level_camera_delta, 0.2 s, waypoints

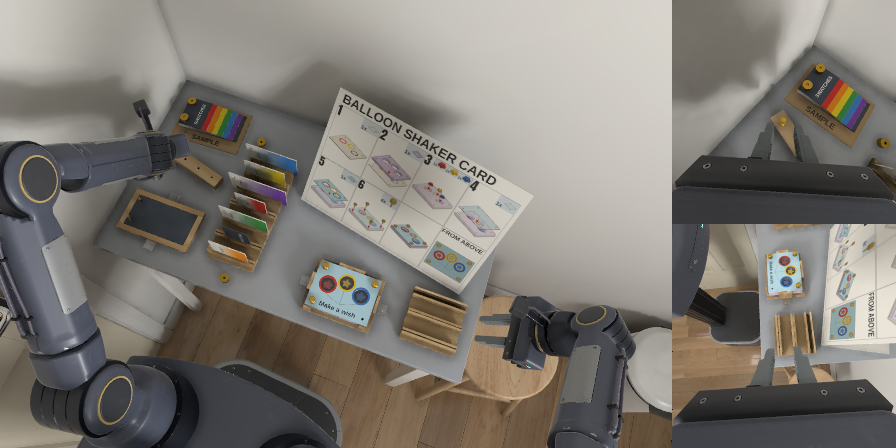R 308 923 144, -47 87 17, 34 1 94, 27. L -335 1031 565, -14 84 52, 96 0 27, 28. Base. Camera 1109, 4 94 35, 100 -4 0

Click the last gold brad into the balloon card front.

R500500500 L497510507500499501500 B500500500
